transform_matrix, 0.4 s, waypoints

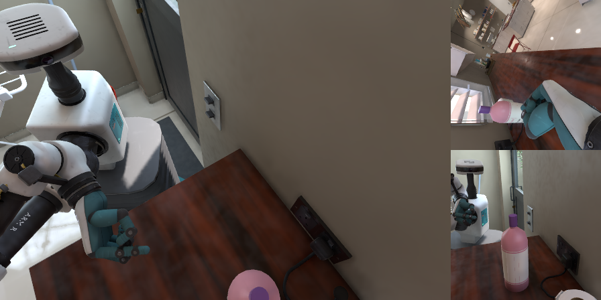R 255 -402 230, 96 -27 -12, -29 -86 -42, 0, tips 23 46 81, 16 53 126, 6 43 75, -10 40 69, -22 38 62. Camera 397 -496 709, 2 51 -86, 100 -5 0
matrix: -0.009 -0.292 0.956 0.255 -0.437 -0.859 -0.266 -0.402 0.899 -0.420 -0.120 0.230; gripper: 0.000; thumb: 0.023 0.046 0.081; index: 0.016 0.053 0.126; middle: 0.006 0.043 0.075; ring: -0.010 0.040 0.069; little: -0.022 0.038 0.062

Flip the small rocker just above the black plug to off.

matrix: 0.138 -0.314 0.939 0.287 -0.421 -0.877 -0.231 -0.409 0.896 -0.364 -0.253 0.222; thumb: 0.021 0.044 0.080; index: 0.017 0.047 0.125; ring: -0.010 0.040 0.066; little: -0.022 0.038 0.060
